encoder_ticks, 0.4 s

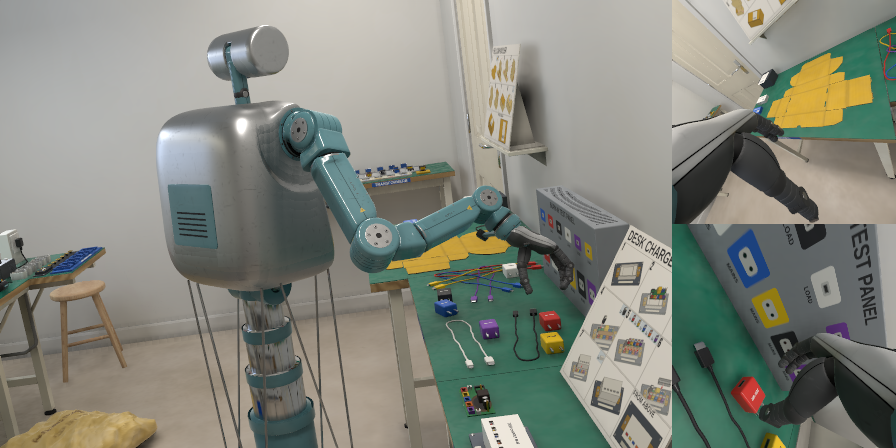R joints -14 35 31 103 3 -76 20, 285 -641 888, -30 -30 -91, 72 -70 0, 60, tips 15 9 125, 24 84 126, 7 85 125. L joints 14 6 -19 143 -4 -115 18, 375 165 1015, 0 0 -100, -100 0 0, 96, tips 15 12 123, 21 -106 124, 4 -106 125. Torso joints 378. Base. Camera -1151 -1555 1424, 67 72 -20, 70 -69 -15
1891,2443,2396,3221,2084,1178,2278,60,15,9,125,24,84,126,7,85,125,2207,2114,1835,3672,2003,741,2248,96,15,12,123,21,-106,124,4,-106,125,378,0,0,2048

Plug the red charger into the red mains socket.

1897,2431,2380,3194,2064,1207,2287,60,16,9,125,24,85,126,7,84,125,2207,2114,1835,3671,2003,741,2248,96,15,12,123,21,-106,124,4,-106,125,378,0,0,2048
